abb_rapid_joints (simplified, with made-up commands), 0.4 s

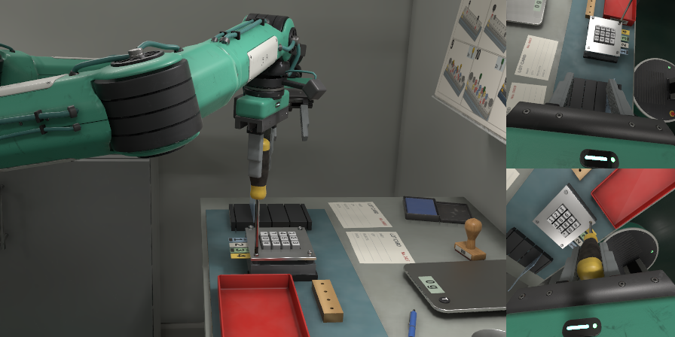R joints 104 20 -92 87 104 -94 96, 603 -37 212, -2 1 -100, -48 -88 0, 29. L joints 78 45 -62 77 115 -84 -59, 689 224 197, -1 -70 -72, -100 1 0, 52. Torso joints 489. Base. Camera 485 -1105 559, 10 95 -31, 100 -9 3
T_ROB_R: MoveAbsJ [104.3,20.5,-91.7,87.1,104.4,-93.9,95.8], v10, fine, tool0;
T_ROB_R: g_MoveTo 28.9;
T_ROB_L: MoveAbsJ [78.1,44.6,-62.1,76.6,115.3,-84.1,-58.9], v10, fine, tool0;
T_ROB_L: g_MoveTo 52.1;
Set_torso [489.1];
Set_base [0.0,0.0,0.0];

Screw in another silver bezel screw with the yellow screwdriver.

T_ROB_R: MoveAbsJ [106.4,20.6,-93.6,87.2,106.1,-92.6,124.7], v30, fine, tool0;
T_ROB_R: g_MoveTo 19.2;
T_ROB_L: MoveAbsJ [78.1,44.6,-62.1,76.6,115.2,-84.0,-58.9], v10, fine, tool0;
